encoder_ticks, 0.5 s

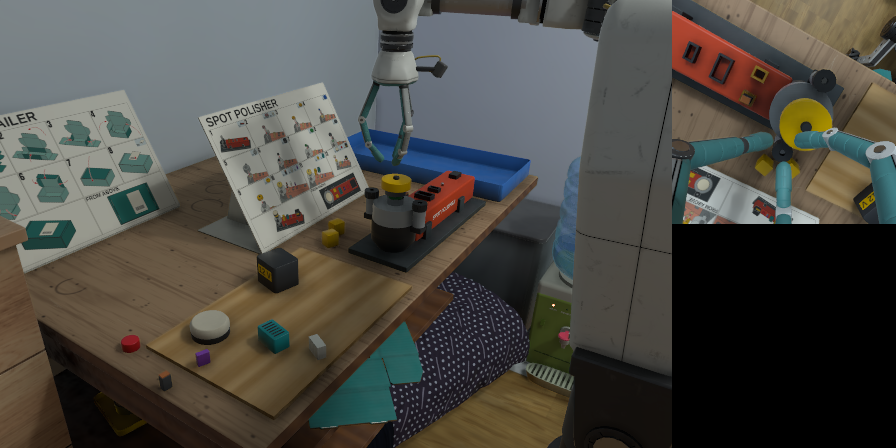R joints 96 72 -91 89 -90 92 108, 516 -431 945, 0 0 -100, 1 100 0, 24, tips 0 -19 200, 16 9 200, -16 9 200. Torso joints 335. Base. Camera -3 468 1297, 53 -73 -44, -81 -59 0
3137,2871,1010,3062,1027,3089,3271,24,0,-19,200,16,9,200,-16,9,200,335,0,0,2048

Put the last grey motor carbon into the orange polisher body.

3108,2743,1009,3145,1024,3062,3499,24,0,-18,200,16,9,200,-17,9,200,336,0,0,2048
